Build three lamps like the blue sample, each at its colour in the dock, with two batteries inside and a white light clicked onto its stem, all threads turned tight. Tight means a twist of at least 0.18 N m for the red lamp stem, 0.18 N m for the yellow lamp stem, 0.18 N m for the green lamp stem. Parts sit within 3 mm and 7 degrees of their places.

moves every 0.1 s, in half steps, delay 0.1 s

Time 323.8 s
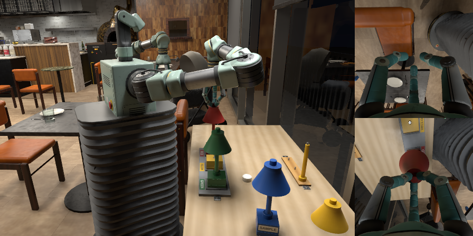C519 R538576520500600500425500567012t500488646i513507646m488508646e555530453 L476568651500600500541500409029t500523646i520489646m481489646e411528669

R498518498
hold
R498504498
hold
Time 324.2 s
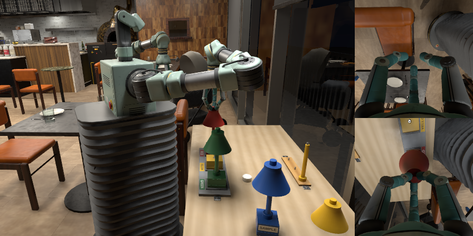C519 R538579520500600500425500567012t500488646i513507646m488508646e555533453 L476568651500600500541500409029t500523646i520489646m481489646e411528669

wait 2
Rt500507496i489493494m511495494
Rt500501500i499500500m501500500
Rt500499500i501501500m499501500
Rt500497500i502501500m498501500
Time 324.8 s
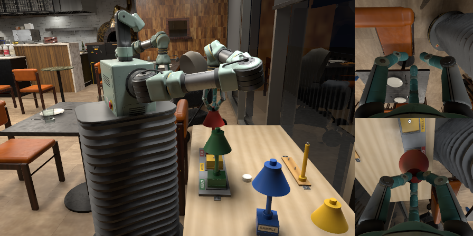C519 R538579520500600500425500567013t500487647i513508647m487508647e555533453 L476568651500600500541500409029t500523646i520489646m481489646e411528669

Rt500496499i503501499m497502499
Rt500491499i507504499m494504499
Rt500490500i508505500m491505500
Ri506504500m494503500
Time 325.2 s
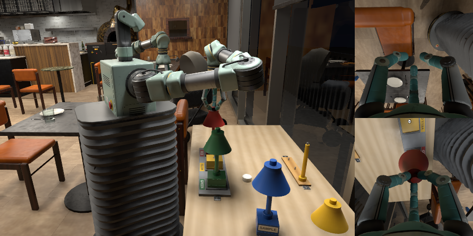C519 R538579520500600500425500567022t500482646i517509646m483510646e555533453 L476568651500600500541500409029t500523646i520489646m481489646e411528669

hold
Ri501500500
R501482496500498500500t500499500
R503456494500494500500
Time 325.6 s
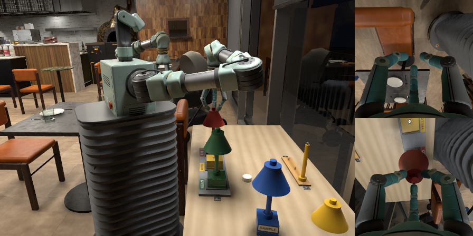C519 R538579520500600500425500567036t500475646i522513646m478513646e555533453 L476568651500600500541500409029t500523646i520489646m481489646e411528669

R520438481502472500500
R546440462502442498500
R572454443500416500500
R593472428500402498500
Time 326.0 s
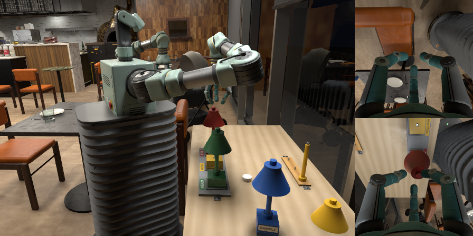C519 R543570516500600500414499551036t500474646i523513646m478513646e553528450 L476568651500600500541500409029t500523646i520489646m481489646e411528669

R603488418500400500500
R610498413500400498500
R612506414500404498500
R612510414500406498500
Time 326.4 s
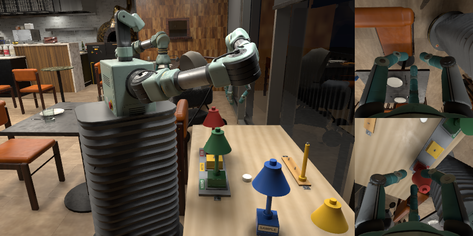C519 R560569503499600501400499497036t500474646i523513646m478513646e546525437 L476568651500600500541500409029t500523646i520489646m481489646e411528669

R612514414500408498500
R612518414498408498500
R612522414499408496500
R612526414499408496500
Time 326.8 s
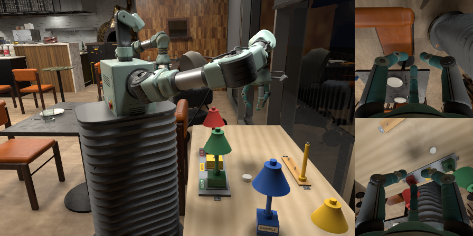C519 R579571489499600501415499448036t500474646i523513646m478513646e542526431 L476568651500600500541500409029t500523646i520489646m481489646e411528669

R610530415500408498500
R610534415500408498500
R607540419500404498500
R605544420499402496500
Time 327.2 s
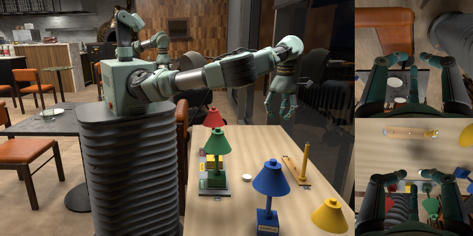C519 R597577475499600501452500412036t500474646i523513646m478513646e543526431 L476568651500600500541500409029t500523646i520489646m481489646e411528669

R593550428499410496500
R578552442498430498500
R557554458500454498500
R533554476500474498500
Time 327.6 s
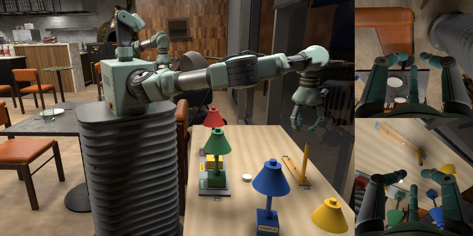C519 R613585464499600500498500400036t500474646i523513646m478513646e547528436 L476568651500600500541500409029t500523646i520489646m481489646e411528669

R515546487
R503528494
hold
hold
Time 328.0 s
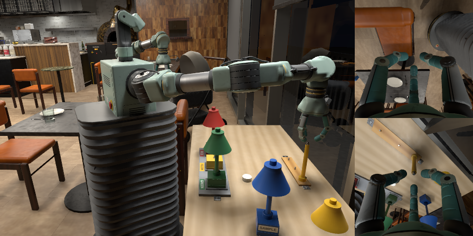C519 R616593461500600501505501400036t500474646i523513646m478513646e549532439 L476568651500600500541500409029t500523646i520489646m481489646e411528669

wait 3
R498496502
hold
R495496503
hold
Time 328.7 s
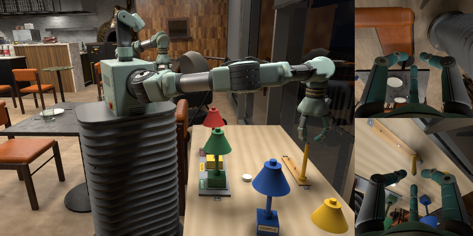C519 R616593461500600501505501400036t500474646i523513646m478513646e549533438 L476568651500600500541500409029t500523646i520489646m481489646e411528669

hold
hold
R501514496498500500500
R501532494
R501548496
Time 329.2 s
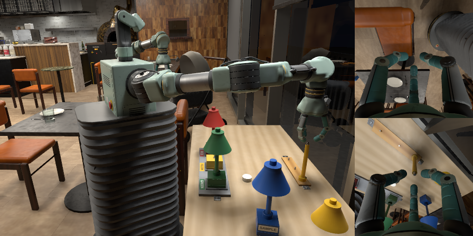C519 R616593462500600501505501400036t500474646i523513646m478513646e549533438 L476568651500600500541500409029t500523646i520489646m481489646e411528669

R500552498
R498544498
R498532498
R496516499
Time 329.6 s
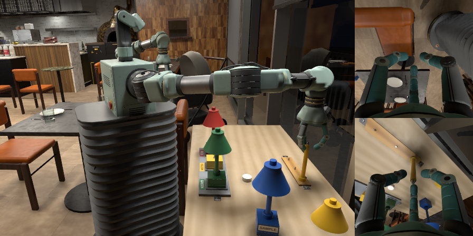C519 R617601461500600500505500400036t500474646i523513646m478513646e550537439 L476568651500600500541500409029t500523646i520489646m481489646e411528669

hold
hold
hold
Rt500504500i497499500m503498500
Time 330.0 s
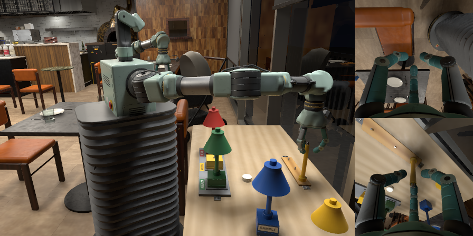C519 R616604461500600500505500400036t500474646i523513646m478513646e550538438 L476568651500600500541500409029t500523646i520489646m481489646e411528669

Rt500505500i496498500
Rm504498500
Rt500505500i496498500m504498500
Rt500505500i496498500m504498500
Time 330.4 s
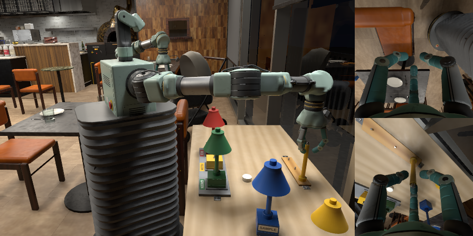C519 R616604461500600500505500400028t500479646i519511646m481511646e550538438 L476568651500600500541500409029t500523646i520489646m481489646e411528669

Ri496498500m504498500
Rt500505500i496498500m504498500
Rt500505500i496498500m504498500
Ri496498500m504498500
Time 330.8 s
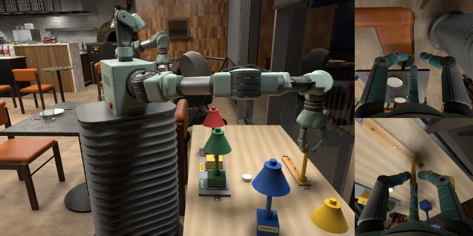C519 R616604461500600500505500400018t500485646i515509646m485509646e550538438 L476568651500600500541500409029t500523646i520489646m481489646e411528669

Rt500505500i496497500m504497500
Rt500505500i496497500m504497500
Rt500501499i499499499m501499499
Rt500505497i493496496m507496496
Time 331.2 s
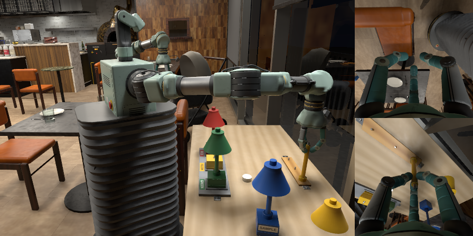C519 R616604461500600500505500400011t500488647i512507647m488507647e550538438 L476568651500600500541500409029t500523646i520489646m481489646e411528669

Rt500510494i487492492m513492492
Rt500513493i484491490m516491490
hold
Rt500511494
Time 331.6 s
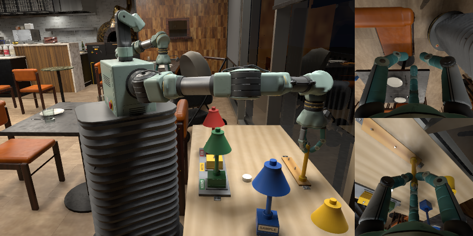C519 R616604461500600500505500400008t500489646i511506646m489506646e550538438 L476568651500600500541500409029t500523646i520489646m481489646e411528669

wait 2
R498478500
R496456501
R490430508
R480412519
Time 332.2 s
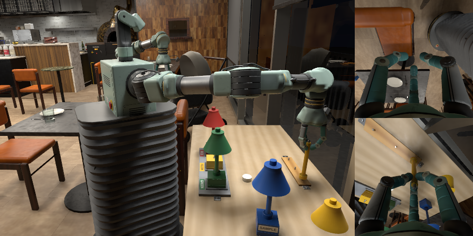C519 R616600461500600500505500400008t500489646i511506646m489506646e549537438 L476568651500600500541500409029t500523646i520489646m481489646e411528669

R463402536
R445400553
R432404566
R424410575
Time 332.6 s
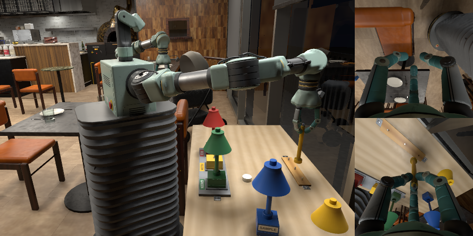C519 R611585467500600500505500400008t500489646i511506646m489506646e547530437 L476568651500600500541500409029t500523646i520489646m481489646e411528669

R420416578
R419418580
R417420580
R417422582
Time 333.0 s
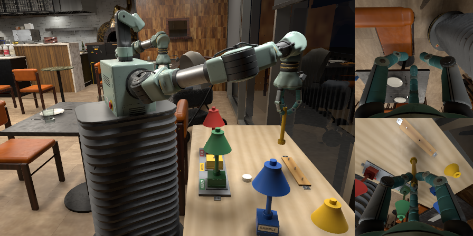C519 R598571480501600500505500400008t500489646i511506646m489506646e544523435 L476568651500600500541500409029t500523646i520489646m481489646e411528669

R415426581
R415428583
R415428583
R415430583
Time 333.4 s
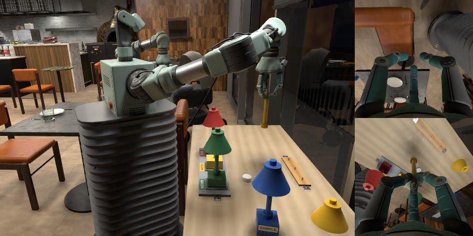C519 R585559494501600500505500400008t500489646i511506646m489506646e543516438 L476568651500600500541500409029t500523646i520489646m481489646e411528669

R414432585
R412434585
R412434587
R412436585
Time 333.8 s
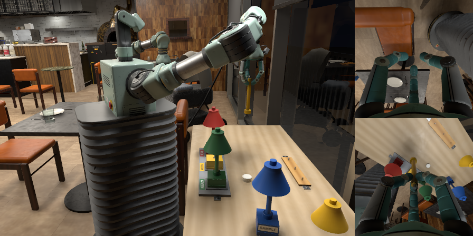C519 R571548509501600500505500400008t500489646i511506646m489506646e544509445 L476568651500600500541500409029t500523646i520489646m481489646e411528669

R410440587
R410442587e506450574
R412448587
R415454583
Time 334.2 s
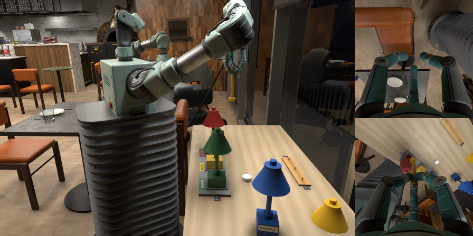C519 R556539524501600499505499400008t500489646i511506646m489506646e544501456 L476568651500600500541500409029t500523646i520489646m481489646e411528669

R422468575
R433478564
R448494549
R461508533
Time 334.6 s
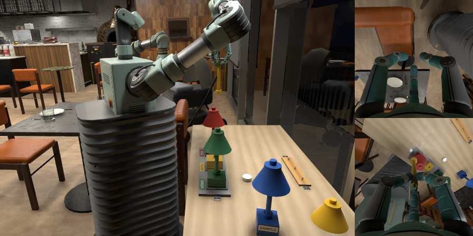C519 R544533537501600499505499400008t500489646i511506646m489506646e545495468 L476568651500600500541500409029t500523646i520489646m481489646e411527669

R477512516
R489508506
hold
hold
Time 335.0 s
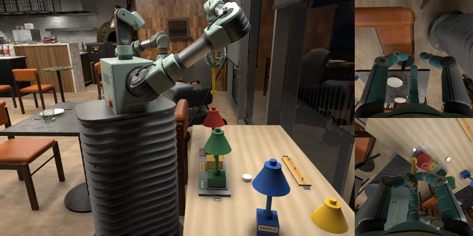C519 R541535540500600499505499400008t500489646i511506646m489506646e546495473 L476568651500600500541500409029t500523646i520489646m481489646e411527669

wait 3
R499498494
hold
R499498494
hold
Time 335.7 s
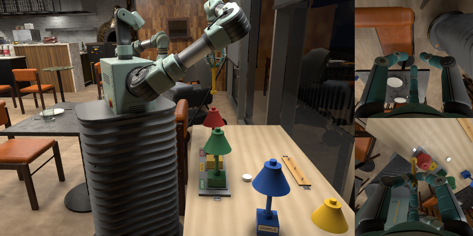C519 R540535540500600500505500400008t500489646i511506646m489506646e546495473 L476568651500600500541500409029t500523646i520489646m481489646e411527669

hold
B500499500
B496494500
B489483500
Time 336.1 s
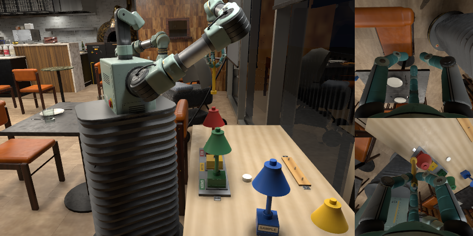C519 R541535540500600500505500400008t500489646i511506646m489506646e546495473 L476568651500600500541500409029t500523646i520489646m481489646e411527669

B481471499
B475460499
B470452498
B468448498
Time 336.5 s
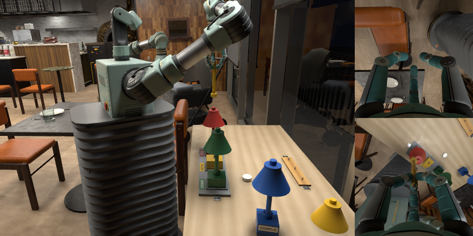C519 R539535524500600499505499400008t500489646i511506646m489506646e544495458 L474568635500600500541500409029t500523646i520489646m481489646e410527656

B467448498
B469451499
B473457499
B479466499
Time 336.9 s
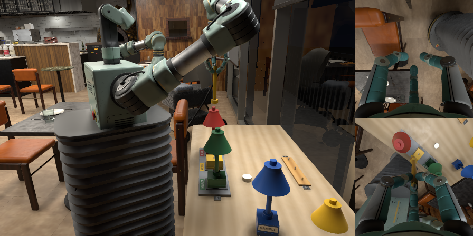C519 R536535497500600500505500400008t500489646i511506646m489506646e541495433 L472567608500600500541500409029t500523646i520489646m481489646e407527631

Ri485493491m516493491 B485476499
B493488499
R498498508
hold
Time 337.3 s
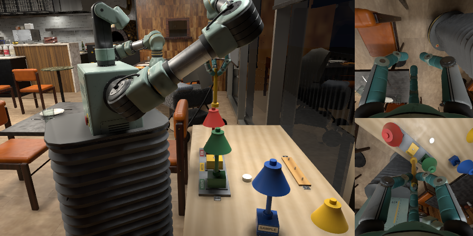C519 R535535486500600500504500400008t500489646i511507646m489507646e539495421 L472567598500600501540500409029t500523646i520489646m481489646e406527618

hold
hold
hold
hold
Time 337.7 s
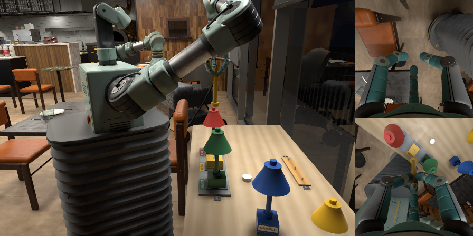C519 R535535488500600499504499400008t500489646i511507646m489507646e540495420 L472568600500600500541500409029t500523646i520489646m481489646e406527618

hold
hold
hold
hold
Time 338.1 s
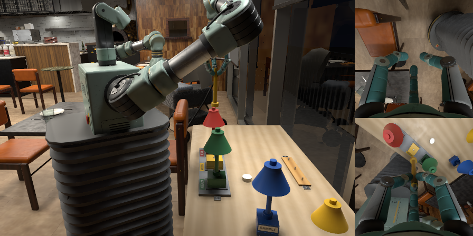C519 R535535488500600500504500400008t500489646i511507646m489507646e539495420 L472568599500600500541500409029t500523646i520489646m481489646e406527618

hold
hold
R499506496500476500500
R498516498500450500500
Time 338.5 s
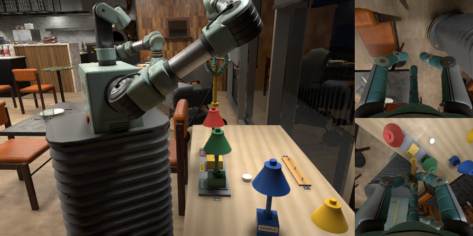C519 R535535488500600500505500400008t500489646i511507646m489507646e539495420 L471568599500600500541500409029t500523646i520489646m481489646e406527618

R500536498500422500500
R501554496500404500500
R501570494500392500500
R499580494500388500500
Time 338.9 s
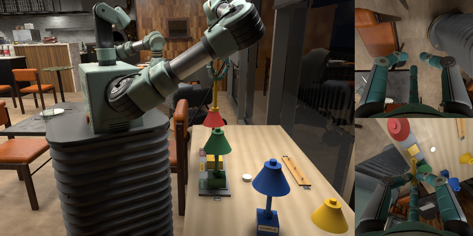C519 R535542488500600499547499412008t500489646i511507646m489507646e541498420 L472568600500600500541500409029t500523646i520489646m481489646e406527618

R499588494502386500500
R499592496502386502500
R499596496502386502500
R499596496500386500500
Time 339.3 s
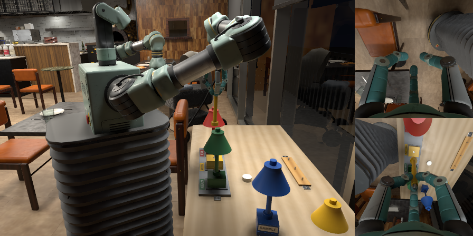C519 R535557487500600500591500458008t500489646i511507646m489507646e545505418 L472568599500600500541500409029t500523646i520489646m481489646e406527618

R499594496500388500500
R499588496500390500500
R499578496500402500500
R499566496502418500500
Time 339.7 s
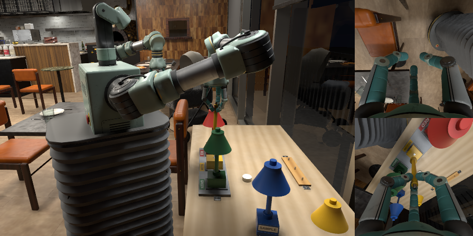C519 R535573487500600500598500521008t500489646i511507646m489507646e548513418 L472568599500600500541500409029t500523646i520489646m481489646e406527618

R498558498502440500500
R498552498502462500500
R498536498500480500500
hold
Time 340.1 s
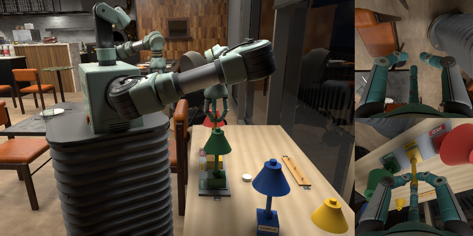C519 R535583487500600500585500552008t500489646i511507646m489507646e550519419 L472568599500600500541500409029t500523646i520489646m481489646e406527618

hold
hold
hold
R502510502
R503520507
